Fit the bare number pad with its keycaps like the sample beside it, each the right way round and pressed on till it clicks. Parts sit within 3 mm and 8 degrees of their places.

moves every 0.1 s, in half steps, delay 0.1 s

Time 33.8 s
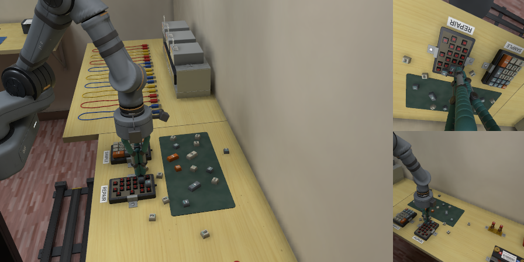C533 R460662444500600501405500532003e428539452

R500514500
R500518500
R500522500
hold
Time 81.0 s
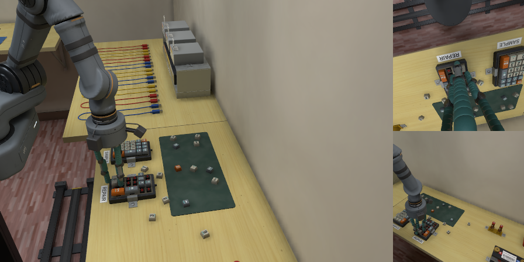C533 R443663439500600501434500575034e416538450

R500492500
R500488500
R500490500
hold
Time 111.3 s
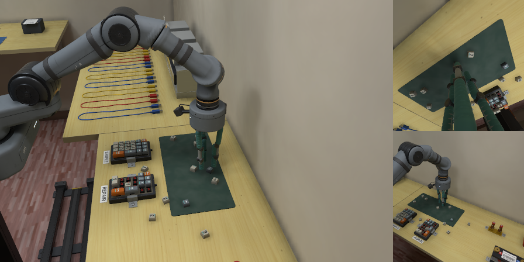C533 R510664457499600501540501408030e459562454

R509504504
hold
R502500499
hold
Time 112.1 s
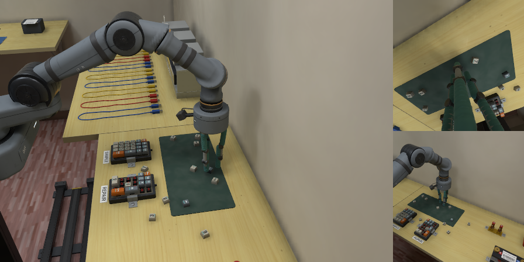C533 R512666457500600500544500410030e460564454

R500514500
R501508502
R500504500500500500488
R500502500
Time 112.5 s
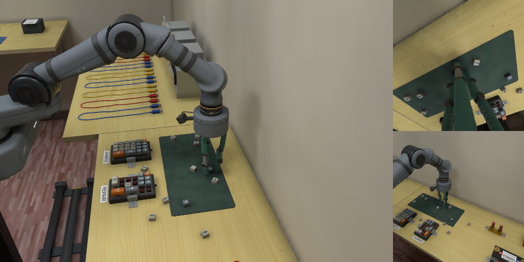C533 R512668457500600500544500410030e461565454

hold
hold
hold
hold
R500498500500500500496
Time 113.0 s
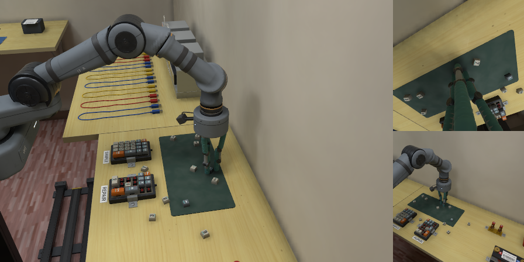C533 R512668457500600500544500410020e461565454

R500482500
R499466498500502500500
R489456493500514500500e479476501
R478454488500532500500
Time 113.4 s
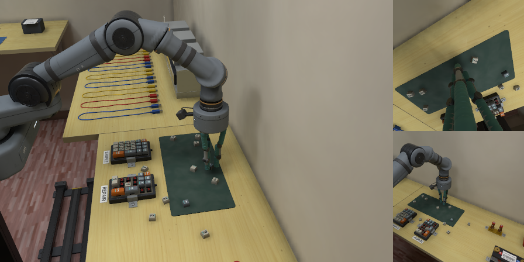C533 R511662456500600501540500408020e458561454

R461468480500556500500
R451486472499574503500
R446498468501582502500
R445500469500582500500
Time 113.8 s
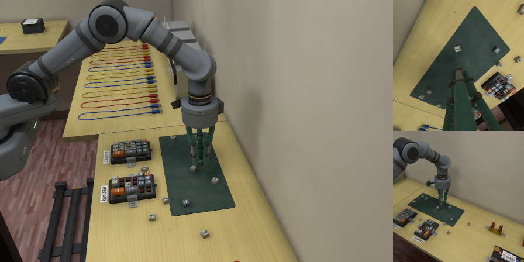C533 R501658451501600501489501401020e450554453

R445500469498582501500
R445500469499584503500
R445500469499584503500
R445500469501584502500
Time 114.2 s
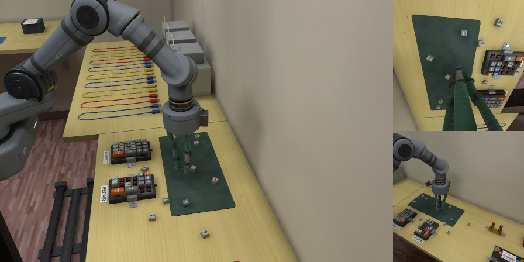C533 R489658444500600501432501427020e442549451

R445500469500584500500
R445500469498584501500
R445500469499584503500
R447500469499582503500
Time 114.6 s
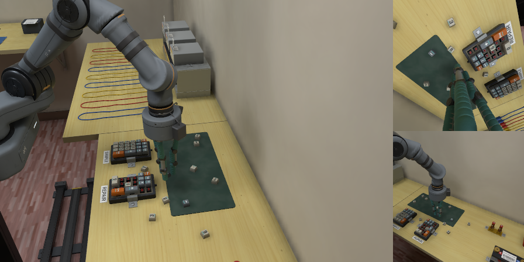C533 R477658437501600501402501483020e434545449

R451504472499574503500
R459506476500562500500e474500493
R473508484500542500500
R483508492498524501500
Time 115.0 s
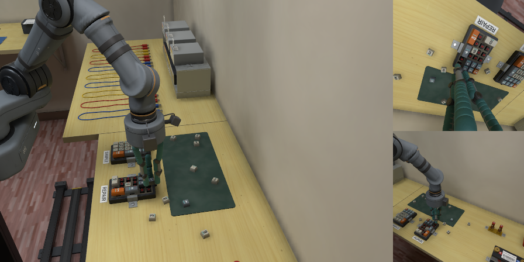C533 R468659431501600501404500529020e428544447

R492506495498510501500
hold
hold
R501500502500500500500
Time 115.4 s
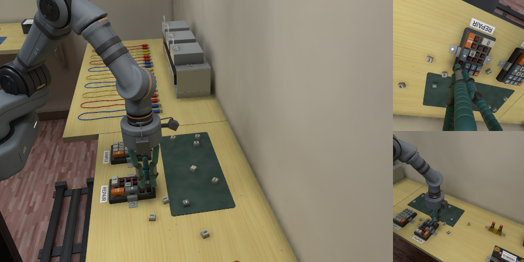C533 R467660431500600500406500533020e428544447

hold
hold
R500502500
R500504500500502500500
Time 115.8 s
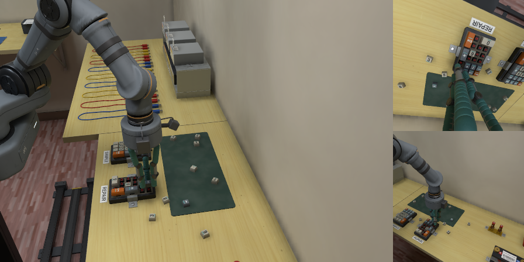C533 R467660431500600500406500533020e428545447

R500510500
R500512500
R500510500
hold
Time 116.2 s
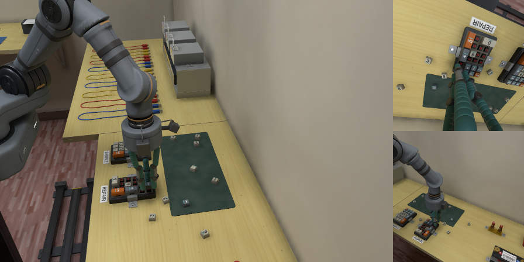C533 R467662431500600500406500534020e429546446

hold
R500502500500500500510
hold
R500500500500500500504
R501498502
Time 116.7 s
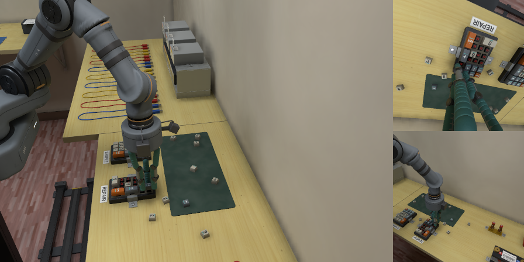C533 R467662431500600500406500534027e429546446

R501496502
hold
hold
hold
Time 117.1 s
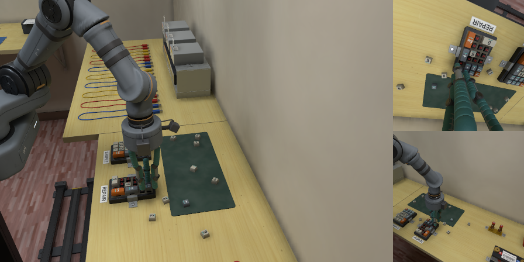C533 R467661431500600500406500534025e429545447

hold
hold
R500500500500500500482
hold
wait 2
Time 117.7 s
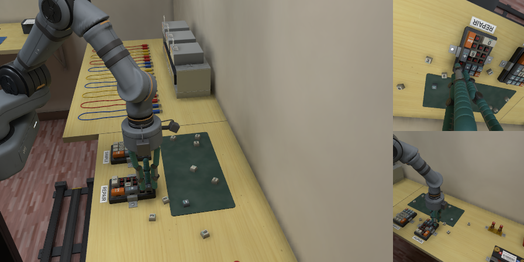C533 R467661431500600500406500534017e429545446

hold
hold
R500502500
R498508501
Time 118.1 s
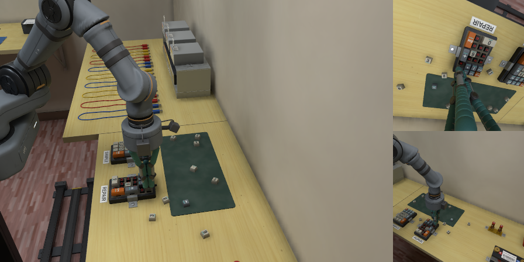C533 R467661431500600500406500534003e429546446

R499512503
R499512503
R499516503
R501520502
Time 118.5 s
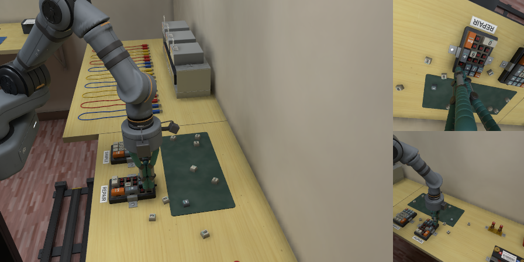C533 R467662431501600500406501534002e430546446

R501520502501500502497
hold
R499520503
hold
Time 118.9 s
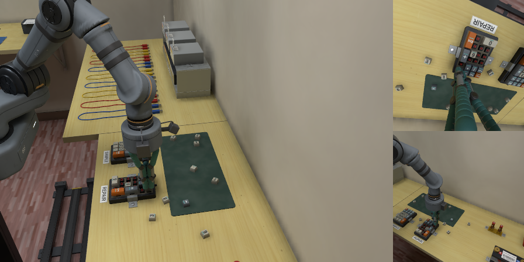C533 R467663431500600501406500534002e430546446

hold
hold
hold
R500504500
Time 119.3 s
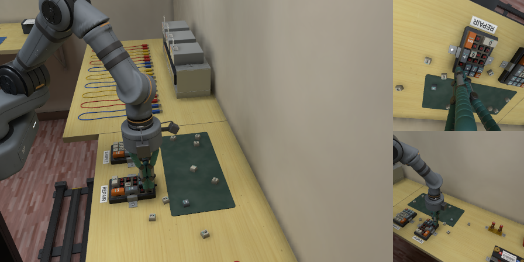C533 R467663431501600501406500534002e430546446

R503488498498498501524
R518480491500488500500
R537482484500472500500
R567498472500452500500
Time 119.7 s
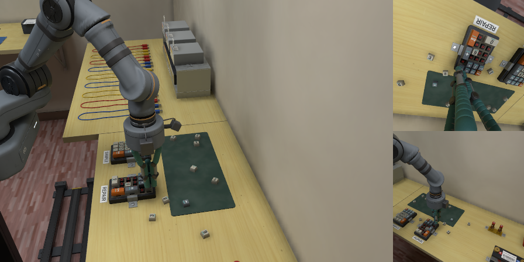C533 R471660429500600500403500524013e431546445

R591512464500438500500
R589520465500438500500
R575522469499446498500
R550516478501464497500
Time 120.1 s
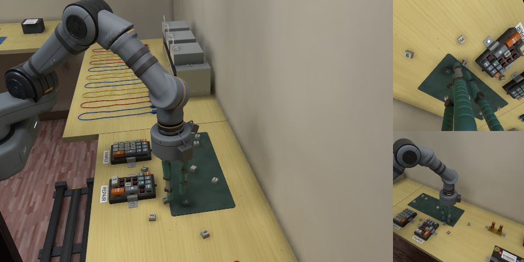C533 R489663422499600500402499480030e445554438

R530510488501480497500
R514506496501490497500
hold
hold
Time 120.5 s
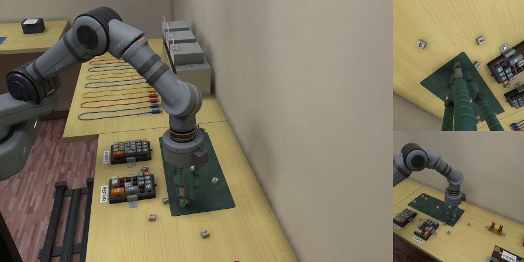C533 R494665421500600500405500470030e448557436

hold
R500506500
R500512500
R500516500
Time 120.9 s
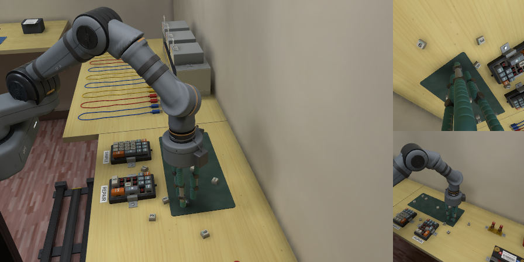C533 R493666421500600501405500470030e449557436

R500514500
R500510500
R500504500500500500488
hold
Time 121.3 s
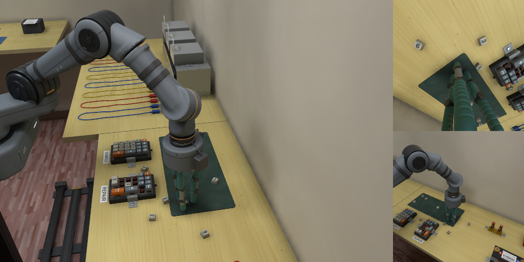C533 R493668421500600501404500470030e449558436

hold
hold
R500498500
R500484500
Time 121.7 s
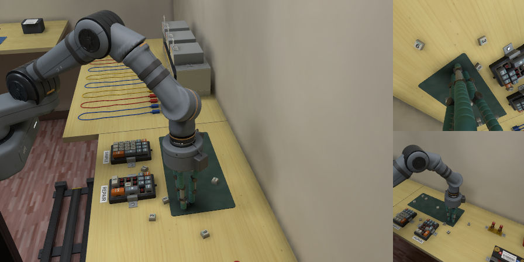C533 R494668421500600501405500470021e449558436

R496466500500500500497
R477456505500502500497
R454456513500506500497
R420470527500510500497
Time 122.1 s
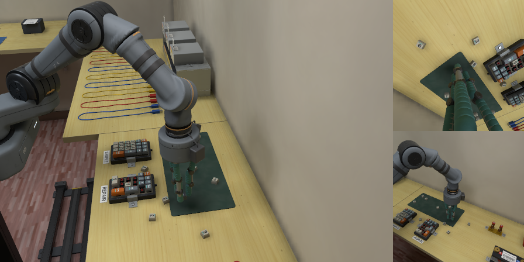C533 R488659422501600501404501472020e443551438

R395488536499512503497
R394500534499510503500
R409506529499510503500
R437510521
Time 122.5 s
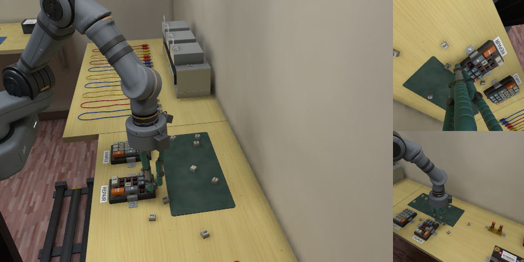C533 R467658429501600500402501480020e428542445

R464510511501504502500
R486506504
hold
hold
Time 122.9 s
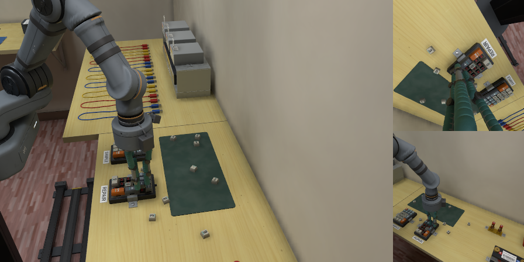C533 R462659430501600500402501482020e426541446

R500502500
R500504500498498501500
R500508500
R500510500500500500500
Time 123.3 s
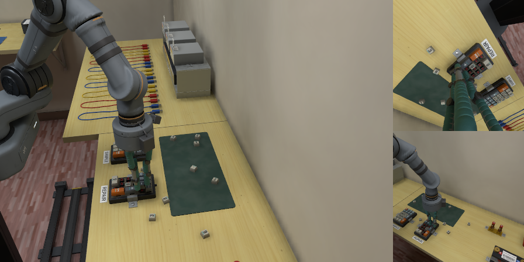C533 R462660430500600500402500481020e427542446

R500508500
R500506500
R500504500
hold
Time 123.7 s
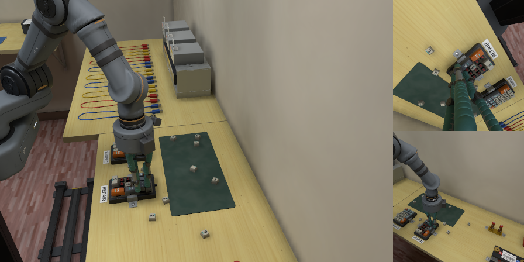C533 R462662430500600500402500482020e428543445

R500502500
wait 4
R500500500500500500504
R500498500
R500494500
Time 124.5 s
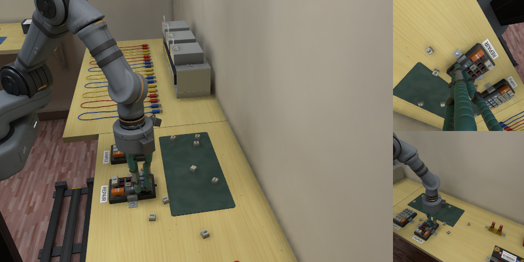C533 R462662430500600500402500481022e427543445

hold
hold
hold
hold
hold
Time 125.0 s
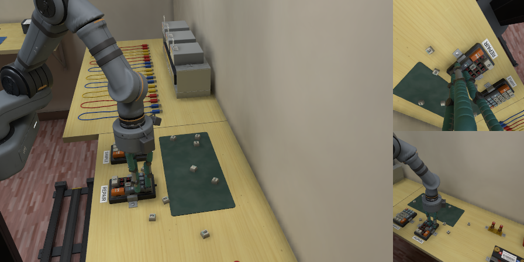C533 R462661430500600500402500481025e427542446

R500500500500500500482
hold
hold
hold
hold
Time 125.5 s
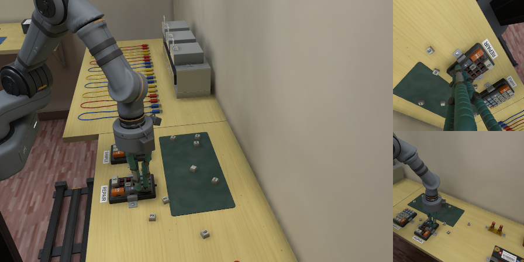C533 R462661430500600500402500481005e427542446

hold
R500502500
R503508501
R503512501e503510501
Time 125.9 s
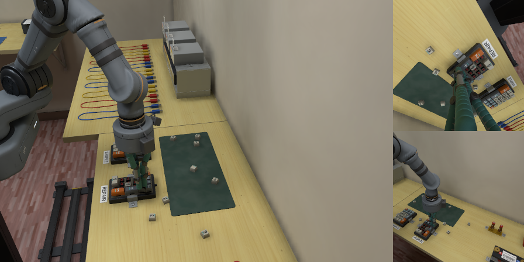C533 R462662430500600500402500482003e428543445

R503514501e501512502
R500516500
R500520500
R500520500
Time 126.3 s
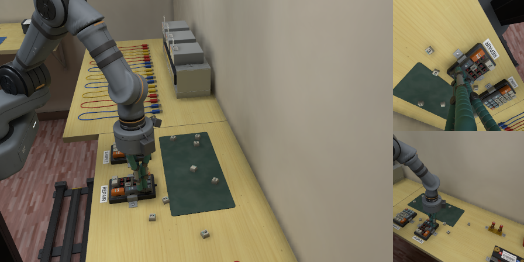C533 R462663430500600500402500482003e428544446

hold
hold
R500504500
R503488501500500500524
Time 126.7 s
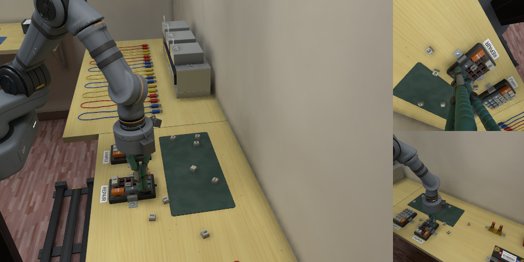C533 R462663430500600500402500481003e427544446

R519480504500502500500
R540482510
R574492520500504500500
R601498526500506500500
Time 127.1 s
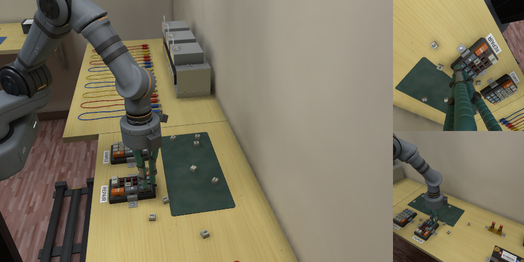C533 R471659433500600500401500483024e431545447

R610500528500506500500
R610502528502506499500
R610508528501506497500
R608514529501506497500
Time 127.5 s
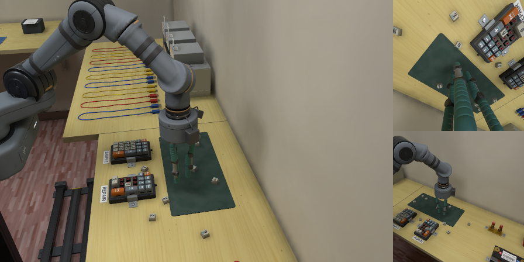C533 R495660439499600500401499488030e447555448

R600520527501506497500
R584522520501506497500
R556518514
R533510507
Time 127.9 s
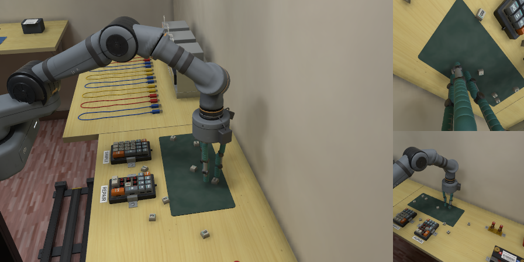C533 R513664444499600500400499492030e460567448

R515504505
hold
R502500499
hold
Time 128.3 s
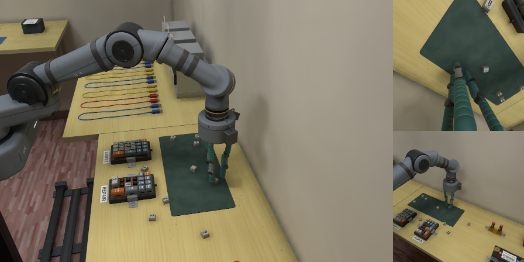C533 R515665445500600500400500492030e461569448

hold
R499506498
R502514499
R502516499
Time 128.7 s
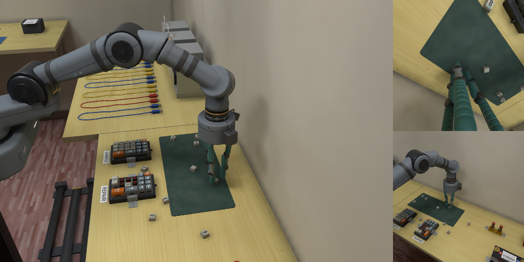C533 R515666444500600500400500492030e461569448

R502514499
R500508500
R500504500500500500488
hold
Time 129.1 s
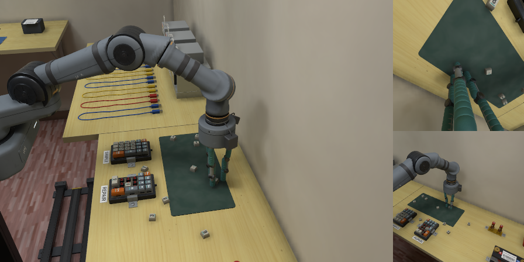C533 R515668444500600500400500492029e462571448

hold
hold
R500498500
R500482500
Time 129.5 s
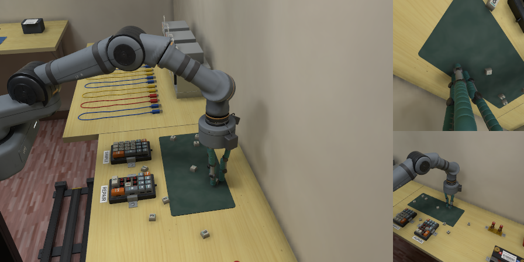C533 R515668444500600500400500492021e462571448

R496466500500498500496
R484456501500484500500
R465456501500466500500
R442470499500442500500
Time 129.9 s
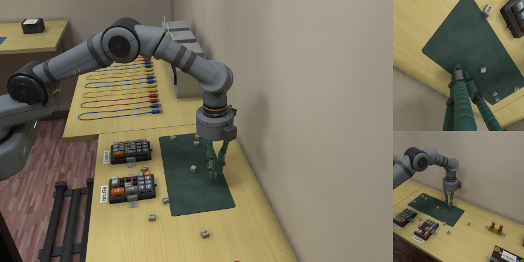C533 R512659444501600501402501479020e457562449

R422486500498420501500
R413496501499412503500
R413500501499410503500e449458509
R413502498499410503500
